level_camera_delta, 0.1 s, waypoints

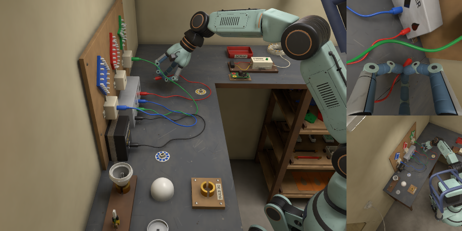R -43 545 965, -60 80 -5, -48 -31 82, 1, tips 0 -10 132, 6 3 130, -7 6 132. Base. Camera 1452, 0 60 80, 100 0 0

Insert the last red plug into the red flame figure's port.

R533432495500498499499t500509494i491496494m512491490 B500500500
